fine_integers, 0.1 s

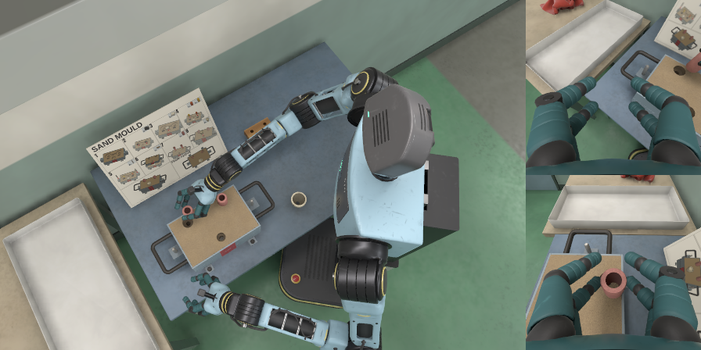R 570 55 1032, 59 57 -58, 69 -72 0, 27, tips 19 -22 131, 19 22 131, -19 24 132, -19 -23 131. L 476 301 1083, 77 -13 -62, -17 -99 0, 42, tips 19 29 131, 19 -29 131, -19 -29 131, -19 29 131. Base. Camera 267 363 2324, 5 -34 -94, -99 -15 0
56974,5452,103196,-23389,-9370,-12119,2719,1853,-2188,13105,1857,2151,13096,-1857,2363,13154,-1857,-2310,13126,47586,30082,108304,27507,-2361,13346,4168,1850,2903,13123,1857,-2885,13099,-1857,-2886,13132,-1857,2942,13079,0,0,0

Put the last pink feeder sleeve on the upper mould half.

57639,7816,102109,-22924,-10007,-11905,2802,1854,-2203,13109,1857,2251,13146,-1857,1063,12854,-1857,-1109,12824,47575,30103,108295,27490,-2369,13351,4163,1850,2907,13120,1857,-2848,13134,-1857,-2854,13123,-1857,2948,13073,2,6,1
